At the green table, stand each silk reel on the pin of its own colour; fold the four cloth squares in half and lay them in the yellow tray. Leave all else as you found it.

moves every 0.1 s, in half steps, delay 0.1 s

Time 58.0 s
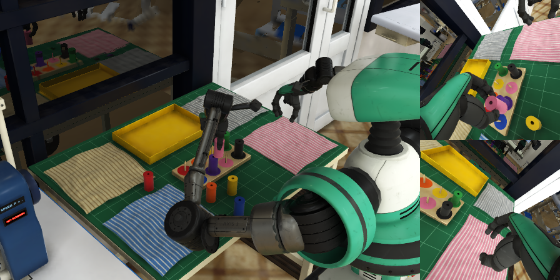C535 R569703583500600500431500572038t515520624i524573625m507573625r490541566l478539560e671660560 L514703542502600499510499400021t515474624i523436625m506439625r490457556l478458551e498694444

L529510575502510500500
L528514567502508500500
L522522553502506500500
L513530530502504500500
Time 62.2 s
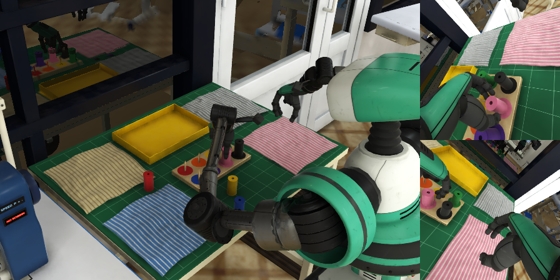C535 R569703583500600500431500572038t515520624i524573625m507573625r490541566l478539560e672660560 L520725560502600499502499400039t515481625i524427625m506427626r490459559l478459553e508699457

Lr500500504l500500503
Lr500500502l500500502
Lr500500502
Lr500500502
Ll501500501
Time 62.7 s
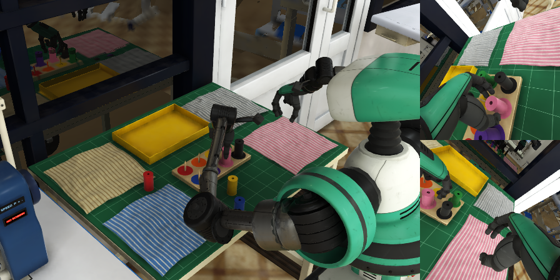C535 R569703583500600500431500572038t515520624i524573625m507573625r490541566l478539560e672660560 L520725560502600499502499400039t515480625i524426625m506426626r490460566l478460558e508699457

L500496498t500505500i500495500m500495500
L500490498t500506500i500494500m500494500
L500478500i500495500
L500464500
L501454496
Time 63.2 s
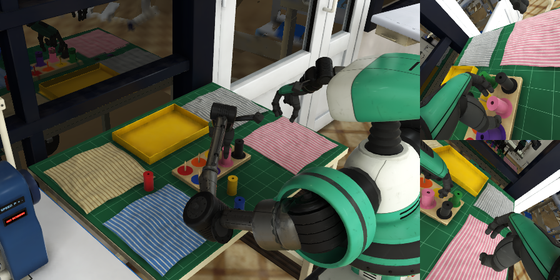C535 R569703583500600500431500572038t515520624i524573625m507573625r490541566l478539560e672660560 L519722560502600499502499400050t514486625i524421625m506420626r490460566l479460559e507697457

L502450490500498498500
L504458473500496500500
L505476449500494502500e477500467
L508492430498492500500
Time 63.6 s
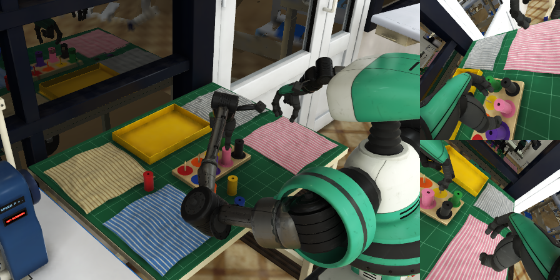C535 R569703583500600500431500572038t515520624i524573625m507573625r490541566l478539560e672660560 L520713558502600499504499400051t514486625i524420625m506420626r490460566l479460559e506696457

L509498424498490500500
L511502422500490502500
L511502422500490502500
L509504426498492500500
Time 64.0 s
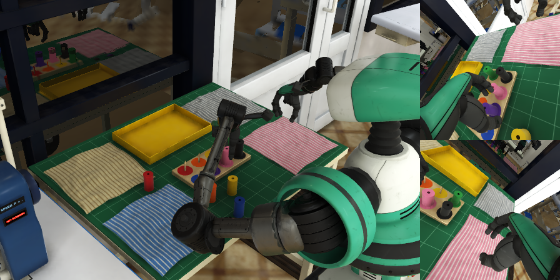C535 R569703583500600500431500572038t515520624i524573625m507573625r490541566l478539560e672660560 L522712540500600500511500401051t514486625i524420625m506420626r490460566l479460559e500700442

L509510438498492500500
L505520455
L502530475500498500500
L503530492
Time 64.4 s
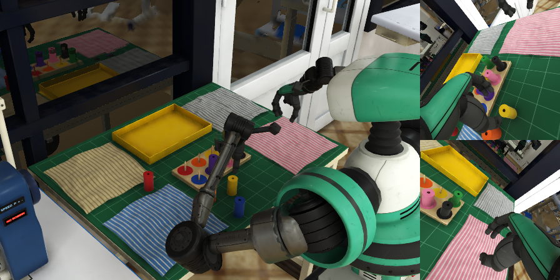C535 R569703582500600500431500572038t515520624i524573625m507573625r490541566l478539560e672660560 L524715528500600500516500401051t514486625i524420625m506420626r490460566l479460559e499703432

L502524498
L500516500
hold
hold
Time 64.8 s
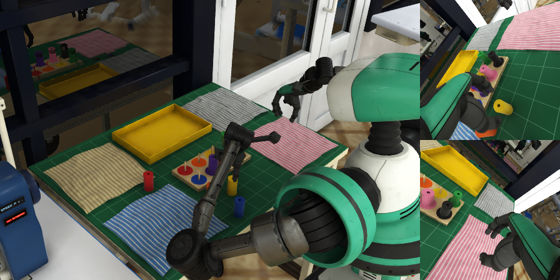C535 R569703583500600500431500572038t515520624i524573625m507573625r490541566l478539560e672660560 L524720528500600500516500401051t514486625i524420625m506420626r490460566l479460559e499704431

hold
L500504500
L500512500
L500520500
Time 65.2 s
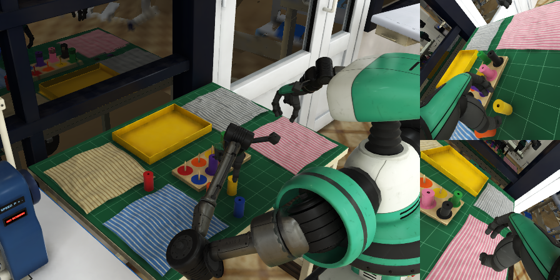C535 R569703583500600500431500572038t515520624i524573625m507573625r490541566l478539560e672660560 L524721528500600500516500401051t514486625i524420625m506420626r490460566l479460559e499704431

L500526500
L500528500
L500528500
L500522500
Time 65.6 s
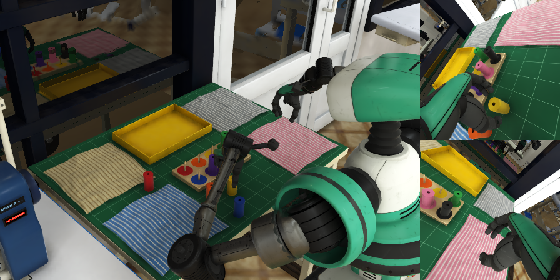C535 R569703583500600500431500572038t515520624i524573625m507573625r490541566l478539560e672660560 L524726528500600500516500401051t514486625i524420625m506420626r490460566l479460559e500706429

L500516500
hold
hold
hold
